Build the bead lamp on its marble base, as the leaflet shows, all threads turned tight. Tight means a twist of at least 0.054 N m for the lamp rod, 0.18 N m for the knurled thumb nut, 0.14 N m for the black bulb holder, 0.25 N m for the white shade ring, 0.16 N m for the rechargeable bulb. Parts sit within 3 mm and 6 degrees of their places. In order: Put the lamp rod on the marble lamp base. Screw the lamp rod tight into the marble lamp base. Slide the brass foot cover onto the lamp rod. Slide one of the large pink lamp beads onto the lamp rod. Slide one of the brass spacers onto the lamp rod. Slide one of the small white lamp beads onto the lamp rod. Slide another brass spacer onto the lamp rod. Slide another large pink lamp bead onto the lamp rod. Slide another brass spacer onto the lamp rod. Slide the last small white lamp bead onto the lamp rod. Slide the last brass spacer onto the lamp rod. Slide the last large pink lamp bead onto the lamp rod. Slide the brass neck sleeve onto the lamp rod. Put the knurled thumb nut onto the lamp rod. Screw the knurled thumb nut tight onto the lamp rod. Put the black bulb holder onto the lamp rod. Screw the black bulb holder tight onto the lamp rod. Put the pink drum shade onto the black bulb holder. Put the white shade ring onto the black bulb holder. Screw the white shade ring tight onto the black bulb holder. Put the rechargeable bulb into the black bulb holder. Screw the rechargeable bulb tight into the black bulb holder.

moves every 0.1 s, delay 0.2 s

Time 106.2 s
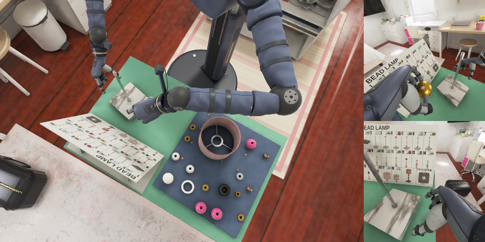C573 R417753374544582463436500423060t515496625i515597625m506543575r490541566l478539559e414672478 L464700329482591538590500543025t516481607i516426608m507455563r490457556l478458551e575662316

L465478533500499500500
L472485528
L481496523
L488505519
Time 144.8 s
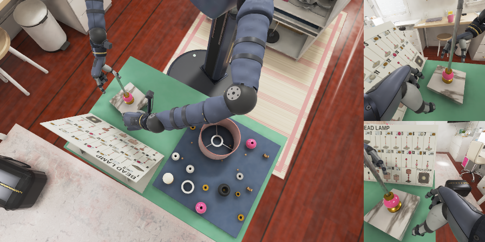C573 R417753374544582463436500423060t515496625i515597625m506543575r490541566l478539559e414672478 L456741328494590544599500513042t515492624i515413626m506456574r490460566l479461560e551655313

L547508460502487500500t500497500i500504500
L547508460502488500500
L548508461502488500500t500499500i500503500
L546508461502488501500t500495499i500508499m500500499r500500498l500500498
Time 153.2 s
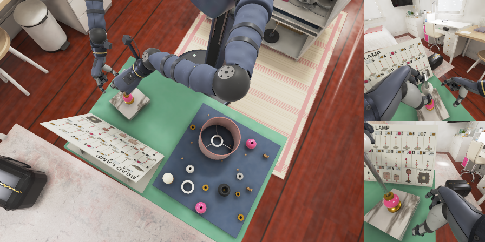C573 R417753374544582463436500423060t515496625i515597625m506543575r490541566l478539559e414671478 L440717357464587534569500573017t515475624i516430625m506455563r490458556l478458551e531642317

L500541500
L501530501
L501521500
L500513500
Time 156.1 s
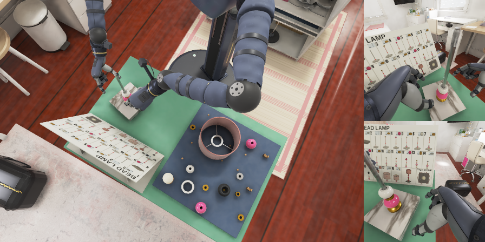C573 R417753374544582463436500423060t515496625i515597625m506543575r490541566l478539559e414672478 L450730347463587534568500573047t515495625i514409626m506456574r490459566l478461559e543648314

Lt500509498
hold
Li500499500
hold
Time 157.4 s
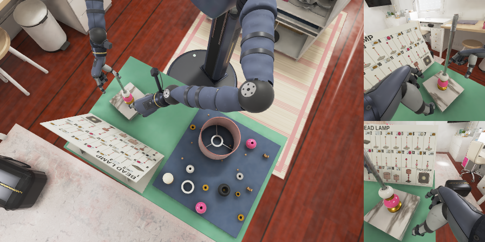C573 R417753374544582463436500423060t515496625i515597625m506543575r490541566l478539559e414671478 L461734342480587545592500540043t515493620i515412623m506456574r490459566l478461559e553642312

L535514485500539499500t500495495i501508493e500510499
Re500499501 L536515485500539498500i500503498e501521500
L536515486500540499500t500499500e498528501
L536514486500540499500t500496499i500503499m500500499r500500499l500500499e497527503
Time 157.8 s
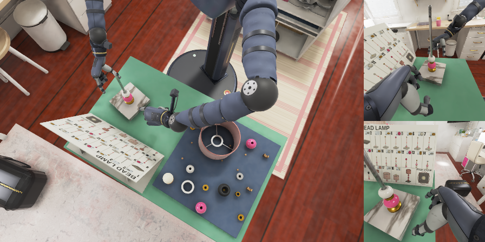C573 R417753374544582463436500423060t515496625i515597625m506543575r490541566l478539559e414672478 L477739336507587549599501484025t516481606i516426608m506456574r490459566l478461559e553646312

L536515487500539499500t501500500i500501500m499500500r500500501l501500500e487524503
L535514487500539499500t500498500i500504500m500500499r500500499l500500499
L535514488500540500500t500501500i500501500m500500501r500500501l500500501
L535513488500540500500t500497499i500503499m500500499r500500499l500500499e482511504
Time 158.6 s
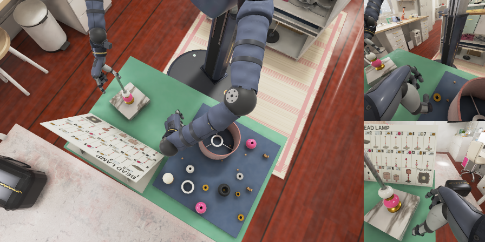C573 R417753374544582463436500423060t515496625i515597625m506543575r490541566l478539559e414672478 L508749324547587516531500405020t516478606i517430607m506456574r490459565l479461559e543659315

L506519499500509500500e497515504
L502514500
L500506500
hold
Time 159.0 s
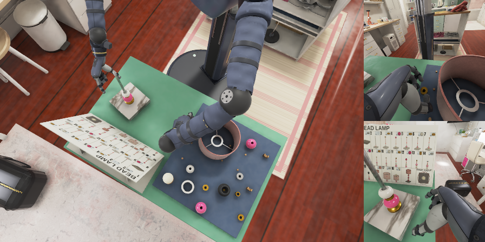C573 R417753374544582463436500423060t515496625i515597625m506543575r490541566l478539559e414672478 L516756321550587501501500400022t517479607i517427607m506456575r490459566l478461560e541664317

hold
hold
L499511504
L499521508
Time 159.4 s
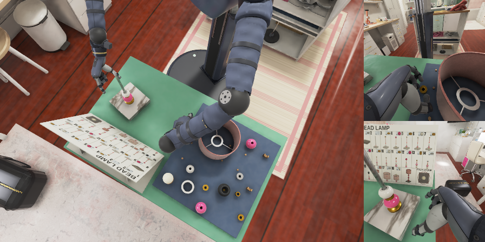C573 R417753374544582463436500423060t515496625i515597625m506543575r490541566l478539559e414672478 L516757321550587500501500400022t517479607i517427607m506456575r490459566l478461560e541665317

L499525508
L499522505
L499516503
L500510501
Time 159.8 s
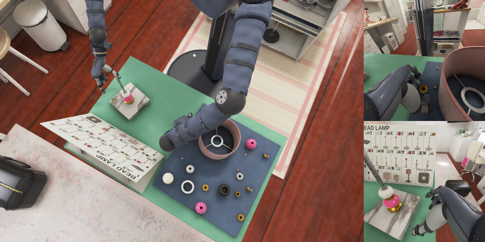C573 R417753374544582463436500423060t515496625i515597625m506543575r490541566l478539559e414672478 L516765323550587500501500400022t517479607i517427607m506456575r490459566l478461560e538671320

L500505500
hold
hold
Lt500496500i500504501
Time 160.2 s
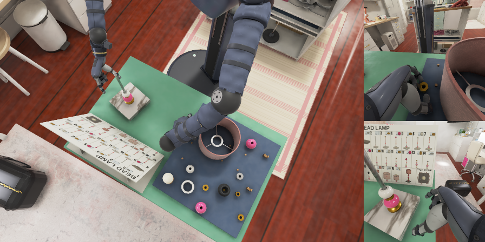C573 R417753374544582463436500423060t515496625i515597625m506543575r490541566l478539559e414672478 L516768324550587500501500400022t517479607i517427607m506456575r490459566l478461560e537673321

Lt500495500
Li500505501
Lt501497500i501505500
Li501506500
Lt501498500i501506500
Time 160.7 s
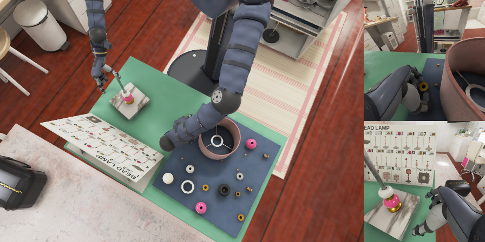C573 R417753374544582463436500423060t515496625i515597625m506543575r490541566l478539559e414672478 L516768324550587500501500400016t517475607i517431608m506456575r490459566l478461560e537673321

Lt500498500i500506500
Lt500501499i500501499
Lt500498498i501503497m500500498r500500498l501500499
L500500500t500494497i501505496m500500497r500500497l501500497
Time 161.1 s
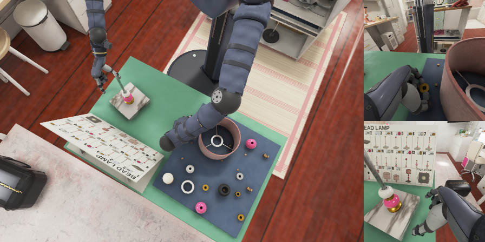C573 R417753374544582463436500423060t515496625i515597625m506543575r490541566l478539559e414672478 L516768324550587500501500400012t518473607i518437609m506456575r490459566l478461560e537673321

L500490500i501506497m500500497
L498478500t500494498i501508497m500500497r500500497l501500497
L490468503500495500500m500500497r500500497l501500498
L479462506500488499500m500500497l500500498
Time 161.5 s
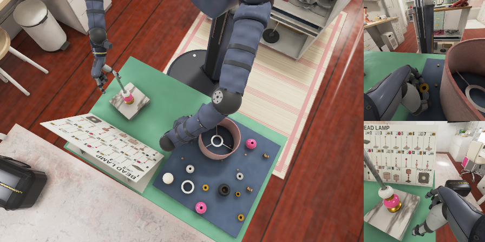C573 R417753374544582463436500423060t515496625i515597625m506543575r490541566l478539559e414672478 L516765324550587500501500400011t518472606i518436608m506456572r490459563l479461557e539669319

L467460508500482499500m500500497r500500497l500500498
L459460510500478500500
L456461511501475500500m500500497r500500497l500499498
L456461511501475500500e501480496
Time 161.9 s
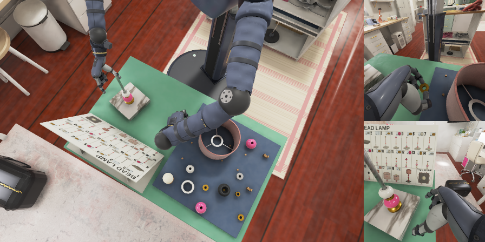C573 R417753374544582463436500423060t515496625i515597625m506543575r490541566l478539559e414672478 L507751326549587508516499401010t518472607i518436608m506456568r490460560l479461555e541662316

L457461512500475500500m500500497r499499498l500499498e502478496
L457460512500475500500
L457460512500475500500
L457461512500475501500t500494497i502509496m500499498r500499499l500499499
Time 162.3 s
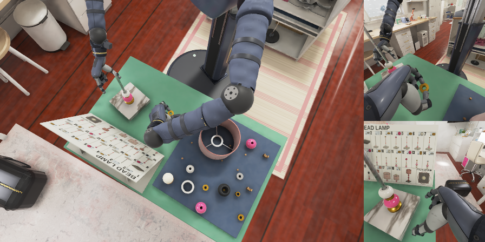C573 R417753374544582463436500423060t515496625i515597625m506543575r490541566l478539559e414672478 L488734332544587525550500414010t518472607i518436608m506456565r490459558l479460552e541654315

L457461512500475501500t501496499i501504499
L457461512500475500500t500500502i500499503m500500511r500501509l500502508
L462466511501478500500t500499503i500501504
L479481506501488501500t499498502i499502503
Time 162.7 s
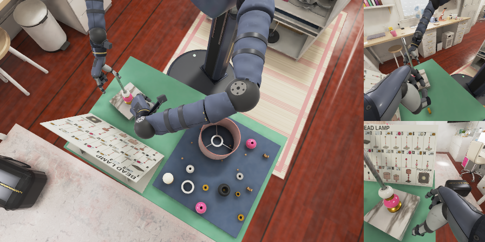C573 R417753374544582463436500423060t515496625i515597625m506543575r490541566l478539559e414672478 L469716338531587539578500438000t518466604i519445604m506455563r490458557l478459551e542646314

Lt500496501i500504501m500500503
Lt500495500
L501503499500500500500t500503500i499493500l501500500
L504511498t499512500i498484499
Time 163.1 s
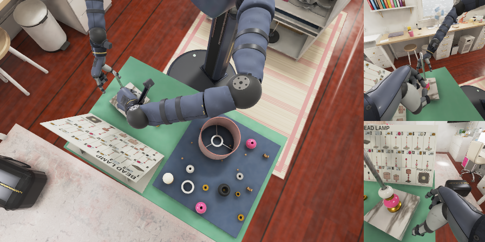C573 R417753375544582463436500423060t515496625i515597625m506543575r490541566l478539559e414672478 L459707341523587545589500454000t518464607i519447608m506456574r490460566l478461559e542641314

L508522496500499500500t499516501i498480499
L513536492500498500500t499513501
L517546488500498500500
L520552487500497500500t500503499
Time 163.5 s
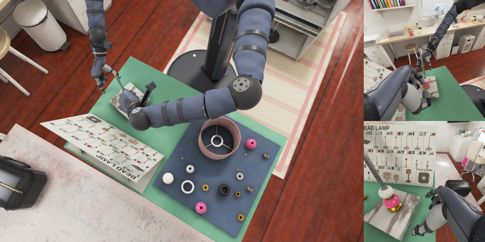C573 R417753375544582463436500423060t515496625i515597625m506543575r490541566l478539559e414672478 L460711340523586545589500455012t517472607i517434608m506457574r490460566l479461560e543644314

L521555487500497500500
L521556487500497500500
L520555487499497500500
L518549489499498500500
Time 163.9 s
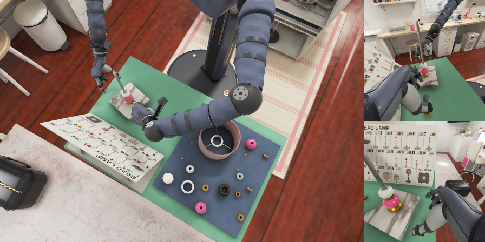C573 R417753374544582463436500423060t515496625i515597625m506543575r490541566l478539559e414672478 L470735334521586546591500459022t517479606i517427607m506457574r490460566l479461560e547658314

L514543491500498500500
L508534495
L504525498
L500513500
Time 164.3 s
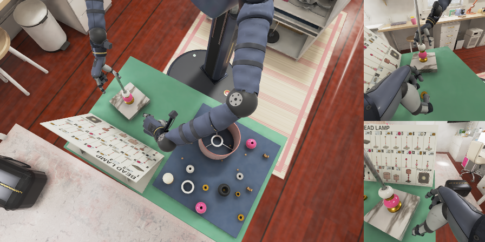C573 R417753374544582463436500423060t515496625i515597625m506543575r490541566l478539559e414672478 L476753330519586547592500462022t517479606i517427607m506457574r490460566l479461560e546666316

L500505500
hold
hold
hold
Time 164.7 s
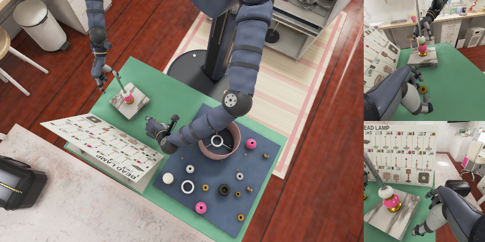C573 R417753374544582463436500423060t515496625i515597625m506543575r490541566l478539559e414672478 L477759329519586547593500462022t517479606i517427607m506457574r490460566l479461560e545671318

L495511501
L492522502
L492525502
L494522501
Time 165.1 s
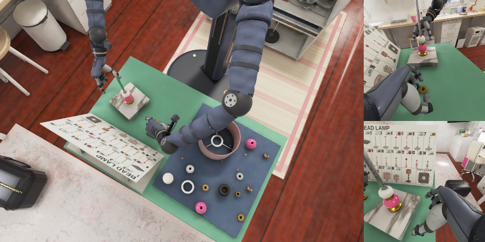C573 R417753374544582463436500423060t515496625i515597625m506543575r490541566l478539559e414672478 L476762330519586547592500462022t517479606i517427607m506457574r490460566l479461560e542674320

L497516501
L499510500
hold
L500502500
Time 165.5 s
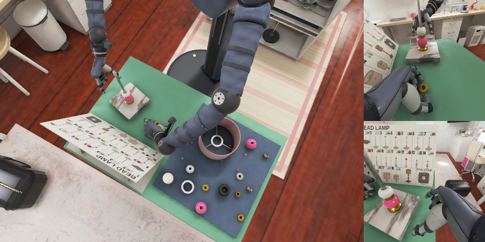C573 R417753374544582463436500423060t515496625i515597625m506543575r490541566l478539559e414672478 L474770330519586547592500462022t517479606i517427607m506457574r490460566l479461560e538679324

hold
hold
Lt500495500i500505500
L499501500
Li500505500
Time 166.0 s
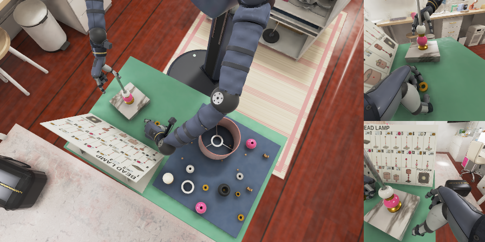C573 R417753374544582463436500423060t515496625i515597625m506543575r490541566l478539559e414672478 L474771330519586547592500462022t517479606i517427607m506457574r490460566l479461560e537680324

Li500505500
Lt500499500i500505500
Lt501498500i501505500
Lt501497500i501505500
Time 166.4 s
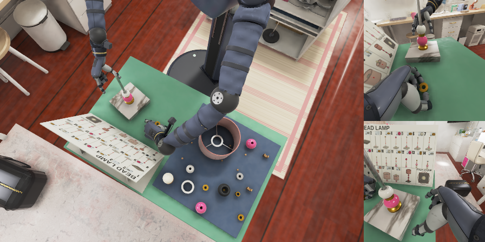C573 R417753374544582463436500423060t515496625i515597625m506543575r490541566l478539559e414672478 L473771330519586547592500462014t517474606i517434608m506457574r490460566l479461560e537680324

Lt500500499i500501500
Lt500498498i500503498m500500498r500500499l500500499
L500500499t500495498i501505497m500500497r500500497l500500497
L500490499t500494498i501506497m500500497l501500497
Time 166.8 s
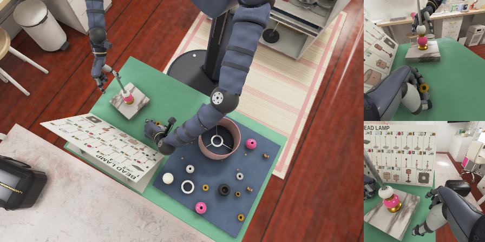C573 R417753374544582463436500423060t515496625i515597625m506543575r490541566l478539559e414672478 L473771330519586547592500462012t517474606i518436608m506457574r490460566l479461560e537680324

L499477500t500493498i501507497m500500497r500500497
L494464503500498500500i501508497m500500497r500500497l501499497
L488456506500496500500m500500497
L481450509500495500500m500500497r500500497
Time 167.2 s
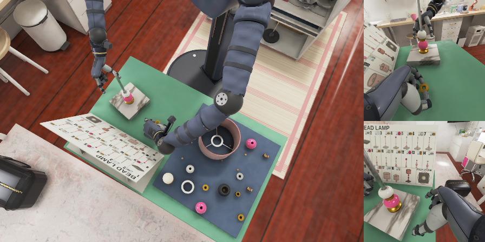C573 R417753374544582463436500423060t515496625i515597625m506543575r490541566l478539559e414672478 L473764330519586547593500462010t517472606i518436608m507457570r490460562l479461556e539676322

L476448512500494500500m500500497r500499497l500500498e503461488
L473446513500493500500
L474446513500493500500m500500497r500499497l500500498
L474446513500493500500
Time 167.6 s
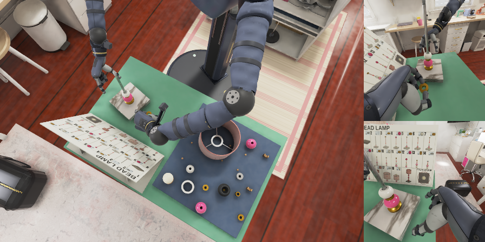C573 R417753374544582463436500423060t515496625i515597625m506543575r490541566l478539559e414672478 L464742334515587548595500470010t517471606i518436608m507456567r490459559l479460553e543661316

L474446513501493500500
L473446513501493500500m500499498r500499499l500499499
L473447513500493500500
L473447513500493500500
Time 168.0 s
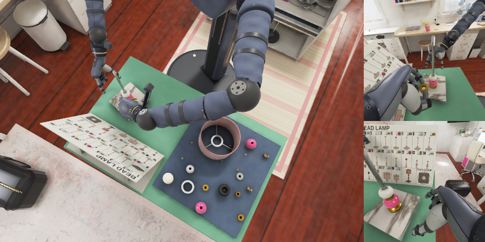C573 R417753374544582463436500423060t515496625i515597625m506543575r490541566l478539559e414672478 L451715341509586550598500482010t517471606i518436608m507456564r490459557l479460552e542643314

L475448513500493500500
L478455513500494500500
L483466514500495500500
L490485517
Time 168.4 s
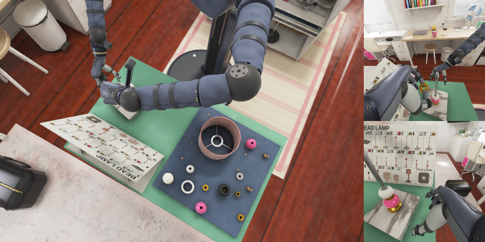C573 R417753374544582463436500423060t515496625i515597625m506543575r490541566l478539559e414672478 L440693346504587550600500492011t517471606i518436608m507455563r490458556l478459551e537628316

L497500518
L500506511
hold
hold
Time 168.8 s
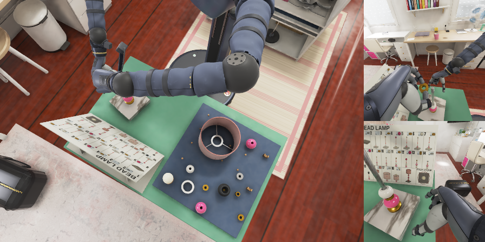C573 R417753374544582463436500423060t515496625i515597625m506543575r490541566l478539559e414672478 L438690352503587550600500494011t517471606i518436608m507455563r490458556l478459551e535624318

hold
L501502510
L502503518
L502505516
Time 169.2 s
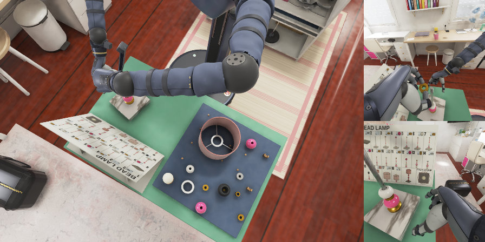C573 R417753374544582463436500423060t515496625i515597625m506543575r490541566l478539559e414672478 L438690353503586550600500494011t517471606i518436608m507455563r490458556l478459551e535624318

L501508509
L500511503
L500514501
L500520500
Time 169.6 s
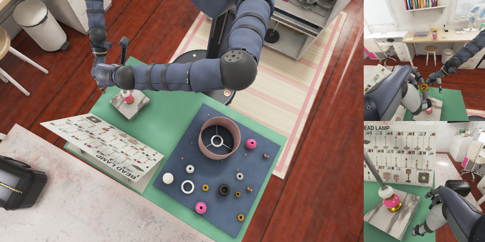C573 R417753375544582463436500423060t515496625i515597625m506543575r490541566l478539559e414672478 L438693359503587550600500494011t517471606i518436608m507455563r490458556l478459551e534623318

L500528500
L500538500
L500546500
L500550500
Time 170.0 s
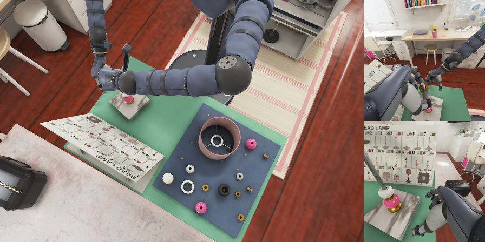C573 R417753374544582463436500423060t515496625i515597625m506543575r490541566l478539559e414672478 L438702359503586550600500494011t517471606i518436608m507455563r490458556l478459551e532628318

L500551500
L501550500
L500546501
L500536501
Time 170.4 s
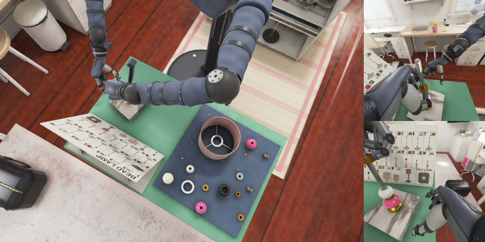C573 R417753374544582463436500423060t515496625i515597625m506543575r490541566l478539559e414672478 L438723359504586550600500494011t517471606i518436608m507455563r490458556l478459551e528642318

L500526500
L500518500
L500512501
L500506500
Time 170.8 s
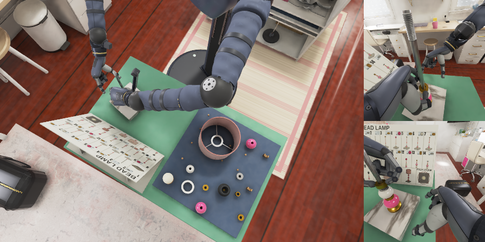C573 R417753374544582463436500423060t515496625i515597625m506543575r490541566l478539559e414672478 L438737359503586550600500494011t517471606i518436608m507455563r490458556l478459551e526654319

hold
hold
L500502500500499500500t500497499i501505498
Lt500501500i500501500
Lt500502500i500498500
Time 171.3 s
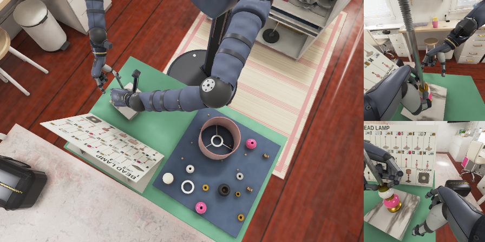C573 R417753374544582463436500423060t515496625i515597625m506543575r490541566l478539559e414672478 L438739359503587550600500494011t517471606i518436608m507455563r490458556l478459551e526656320

Lt500503500i500497500
L500501501500499500500t499504501i499496500
L500499499t499507500i499492500m500501503r500501502l500501502
L500494492m500501506l501502503
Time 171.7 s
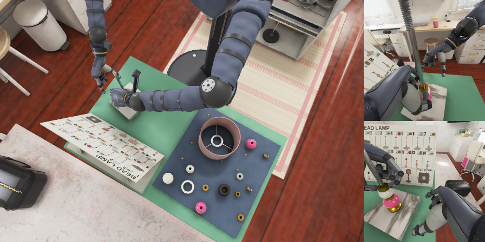C573 R417753374544582463436500423060t515496625i515597625m506543575r490541566l478539559e414672478 L438740359503586550600500495014t517474607i517434608m507455563r490458556l478459551e526656320

L499488483t500503499r500501506l500501505
L499482475m500500506r500501504
L499479471i500500499m500500506l500500502e509491495
L499482475r500500502l500500502e508494496
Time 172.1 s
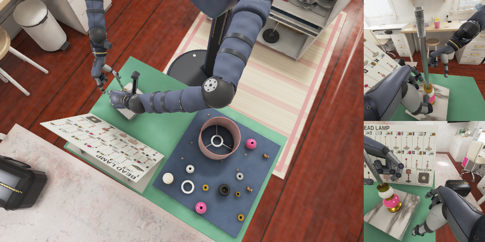C573 R417753374544582463436500423060t515496625i515597625m506543575r490541566l478539559e414672478 L438736354502586550600500496023t516480606i516426608m507457568r490459561l478461555e527655319

L499487482r500500502
L499494490
Lr500500502l501500502
L500501500r500500502
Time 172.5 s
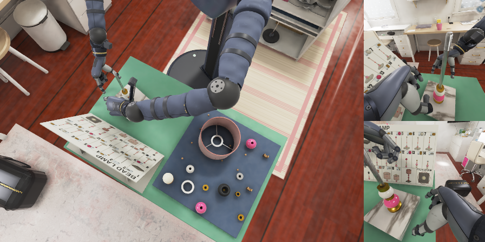C573 R417753374544582463436500423060t515496625i515597625m506543575r490541566l478539559e414672478 L438728344502586550600500496023t516480606i517427607m507457574r490460563l478461557e531652317

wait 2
Lt500502504i499497506
Lt502510513i498487514
Lt500521517i498475516
Lt499528512i500473509r500500501
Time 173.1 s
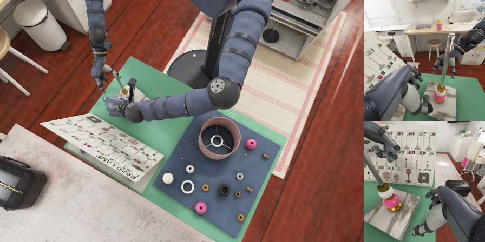C573 R417753374544582463436500423060t515496625i515597625m506543575r490541566l478539559e414672478 L438728344502586550600500496024t516480607i516426609m507457574r490460565l479461559e531652317

Lt499522504i501483502
Lt499512499
Lt499505499
Lt499502500
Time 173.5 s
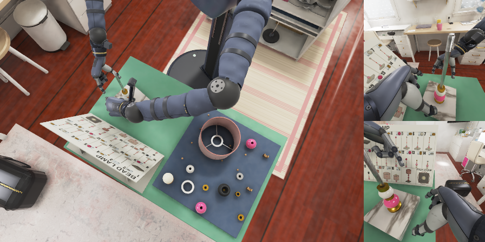C573 R417753374544582463436500423060t515496625i515597625m506543575r490541566l478539559e414672478 L438728344502586550600500496067t516508624i515395624m507457574r490460566l479461559e531652317

hold
hold
L508501491500496500500t500496501i500509501
L517502480500492500500t500488502i500516502
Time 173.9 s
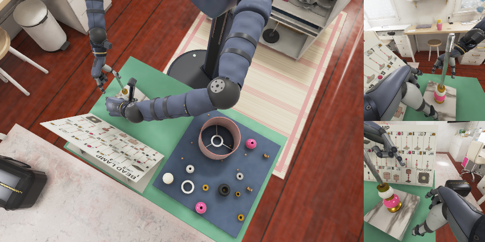C573 R417753374544582463436500423060t515496625i515597625m506543575r490541566l478539559e414672478 L438728344502586550600500496072t515513623i515395624m507457574r490460566l479461559e531652317

L527502468500486500500t500486501i500515501
L534502460500482500500t500488501i500513500
L539503455500480500500i500504500
L541503453500480500500i500505500
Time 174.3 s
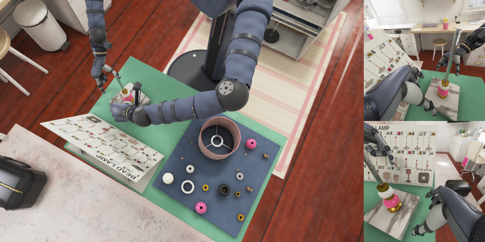C573 R417753374544582463436500423060t515496625i515597625m506543575r490541566l478539559e414672478 L444729336496587550600500507056t515504624i515409626m507457574r490460566l479461559e539650315

L541504453500479500500t500498498
L541504453500479500500t500493499
L541505453500479500500t500499500i500504500r500500499
L540505452500479500500t500499500i499500500r499500500
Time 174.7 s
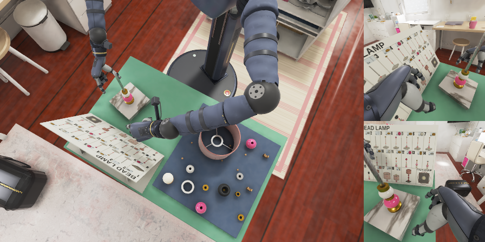C573 R417753374544582463436500423060t515496625i515597625m506543575r490541566l478539559e414672478 L460729316481587546593500537044t515496625i515416625m507457574r490460566l479461559e558646312

L540507453500479500500t500499500i500501500
L540508453500479500500t500493500i501505500m500500499r500500499l500500499
L540510453500479499500t499497500i500499500m500500501r501500500l500500501e519495503
L540511453500479499500t500497500i500503500m499500500l500501500e515496503
